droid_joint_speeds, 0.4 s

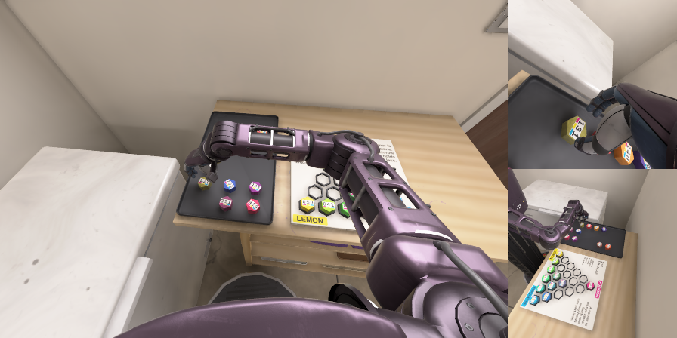R joints 68 17 -83 100 59 -58 17, 447 123 905, 0 0 -100, 40 92 0, 40, tips 13 13 105, 20 65 105, 5 66 105, -8 34 55, -18 33 50. Torso joints 675. Base. Camera 123 -7 1385, 57 -5 -82, -8 -100 0

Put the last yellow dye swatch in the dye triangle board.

[-0.03, 0.01, -0.01, 0.00, -0.04, 0.02, 0.02, 0.50, 0.000, 0.000, 0.000, 0.000, 0.000, 0.000, 0.000, 0.000, 0.000, 0.000, 0.000, 0.000, 0.000, 0.000, 0.000, 0.000, 0.000, 0.000, 0.000]
